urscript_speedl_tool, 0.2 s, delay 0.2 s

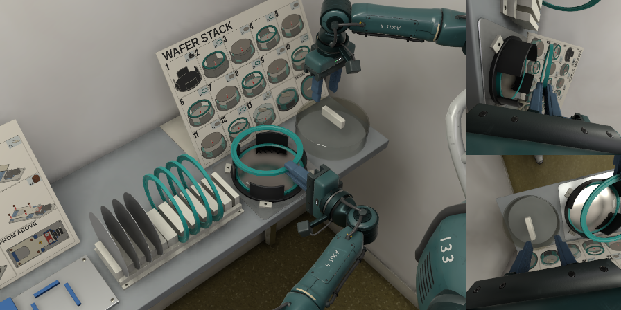R 193 879 986, -1 100 0, -78 -1 -62, 44. L 105 942 804, -61 9 79, -4 -100 9, 6. Base. Camera 1920, -2 74 67, 100 2 0

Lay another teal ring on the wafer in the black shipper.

speedl(in_tool([0.000, 0.000, 0.000, 0.00, 0.00, 0.00]), a=5) # right
rq_move(153) # right
speedl(in_tool([-0.003, -0.007, 0.001, 0.00, 0.00, -0.03]), a=5) # left
rq_move(255) # left
set_base([0.000, 0.000, 0.00])
